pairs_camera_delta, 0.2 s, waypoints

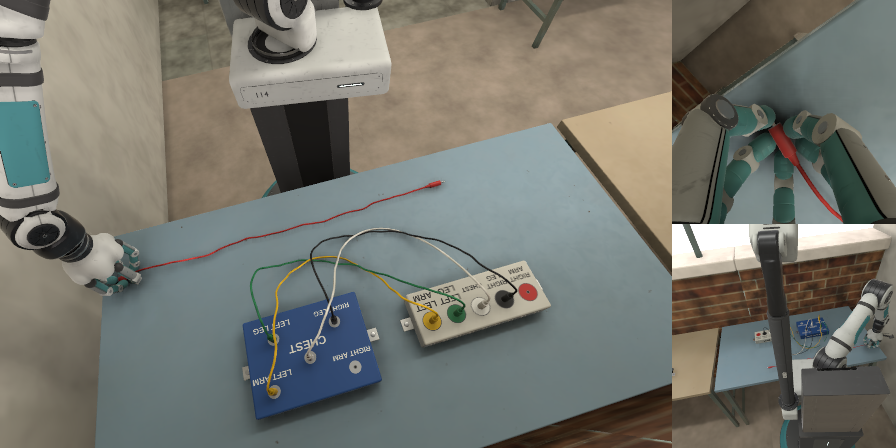R -470 115 742, 2 47 88, 95 -27 13, 28, tips 0 -26 146, 12 -4 147, 11 15 146, -13 17 146, -14 -5 147. Base. Camera 1522, -5 -46 -89

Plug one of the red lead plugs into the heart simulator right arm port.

position x=+0 y=+1 z=+1 rotation rx=+0.2 ry=-0.2 rz=+0.6 grip=+1 thumb thumb_x=+0 thumb_y=+0 thumb_z=+0 index index_x=-4 index_y=+1 index_z=+0 middle middle_x=+1 middle_y=+1 middle_z=+0 ring ring_x=+0 ring_y=+0 ring_z=+0 little little_x=+4 little_y=+1 little_z=+0 | base forward=+0 left=+0 turn_left=+0.0
